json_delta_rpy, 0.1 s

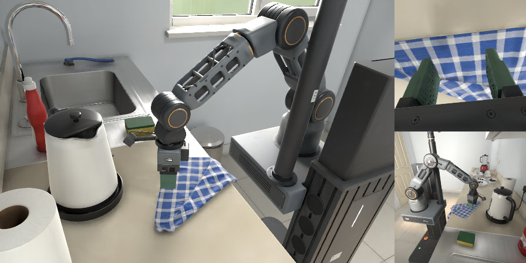R 14 494 50, 0 0 -100, 92 -40 0, 60. Camera -525 713 557, 74 -40 -54, -44 -90 7

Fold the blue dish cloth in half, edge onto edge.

{"arm": {"position": {"x": -0.4, "y": 0.3, "z": -11.4}, "rotation": {"roll": 0.1, "pitch": 0.0, "yaw": -0.6}}}
